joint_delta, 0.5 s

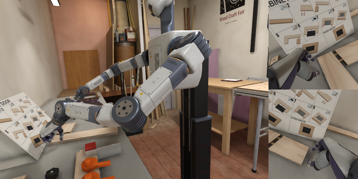R joints 72 55 -99 75 83 -24 35, 658 -330 44, 2 34 -94, 100 -7 0, 24, tips 16 20 125, 16 73 125, 7 44 74, -10 40 66, -21 39 59. L joints 52 8 -58 65 33 -52 51, 680 -45 44, -2 -34 -94, -100 7 0, 24, tips 16 -19 125, 15 -73 126, 6 -43 74, -10 -41 66, -22 -39 60. Torso joints 785. Base. Camera 428 682 386, -24 -95 -18, -96 26 -8

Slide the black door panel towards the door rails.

R504506503507501493499499t500501500i500502500m500500500r500500500l500500500 L502504503511503490500499t500499500i500500500m500500500r500500500l500500500 B500500500
